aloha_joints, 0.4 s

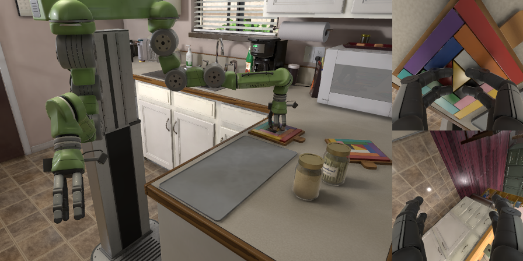R joints 35 -28 65 91 35 -109 26, 468 -462 1090, 51 -35 -79, 72 -32 61, 126, tips 18 -74 147, 18 74 147, -18 74 147, -18 -74 147. L joints 39 16 68 10 39 -116 132, 488 529 981, 0 0 -100, 67 -74 0, 19, tips 19 20 130, 18 -16 131, -18 -16 132, -18 17 132. Torso joints 805. Base. Camera 1008 -638 1517, -61 68 -41, 75 66 0
[0.685, 0.282, 1.180, 0.183, 0.677, -2.024, 2.301, 0.15, 0.019, 0.020, 0.130, 0.018, -0.016, 0.131, -0.018, -0.016, 0.132, -0.018, 0.017, 0.132, 0.606, -0.493, 1.133, 1.590, 0.617, -1.899, 0.460, 1.00, 0.018, -0.074, 0.147, 0.018, 0.074, 0.147, -0.018, 0.074, 0.147, -0.018, -0.074, 0.147, 0.805, 0.000, 0.000, 0.000]

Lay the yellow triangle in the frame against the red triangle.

[0.683, 0.155, 1.370, 0.229, 0.692, -2.057, 2.320, 0.42, 0.019, 0.036, 0.137, 0.018, -0.036, 0.136, -0.018, -0.036, 0.137, -0.018, 0.036, 0.137, 0.608, -0.495, 1.134, 1.591, 0.619, -1.899, 0.458, 1.00, 0.018, -0.074, 0.147, 0.018, 0.074, 0.147, -0.018, 0.074, 0.147, -0.018, -0.074, 0.147, 0.805, 0.000, 0.000, 0.000]
